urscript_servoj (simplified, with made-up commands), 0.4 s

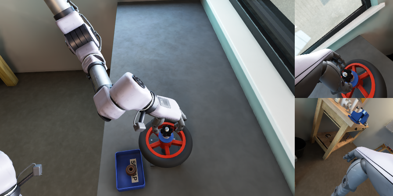R joints 52 -21 8 138 31 -137, 619 68 81, 0 0 -100, 100 0 0, 96, tips 15 -12 123, 26 105 124, 5 106 125, -16 106 122, -40 102 103. L joints 17 18 76 -19 -85 77, 502 511 177, 0 0 -100, -17 -99 0, 52, tips 15 -14 125, 23 -80 125, 5 -81 125, -11 -40 66, -27 -38 59. Torso joints 644. Base. Camera 789 349 735, -60 20 -77, 34 94 -1
right: servoj([0.9014, -0.3596, 0.1459, 2.4132, 0.5371, -2.3933])
right: rq_move(0)
right: set_thumb([0.015, -0.012, 0.123])
right: set_index([0.026, 0.105, 0.124])
right: set_middle([0.005, 0.106, 0.125])
right: set_ring([-0.016, 0.106, 0.122])
right: set_little([-0.040, 0.102, 0.103])
left: servoj([0.3050, 0.3097, 1.3231, -0.3340, -1.4801, 1.3370])
left: rq_move(118)
left: set_thumb([0.015, -0.014, 0.125])
left: set_index([0.023, -0.080, 0.125])
left: set_middle([0.005, -0.081, 0.125])
left: set_ring([-0.011, -0.040, 0.066])
left: set_little([-0.027, -0.038, 0.059])
set_torso([0.644])
set_base([0.000, 0.000, 0.0000])

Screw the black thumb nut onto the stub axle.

left: servoj([0.4004, 0.2750, 1.1815, -0.3969, -1.5903, 1.5594])
left: rq_move(119)
left: set_index([0.024, -0.080, 0.125])
set_base([0.000, 0.000, 0.0002])
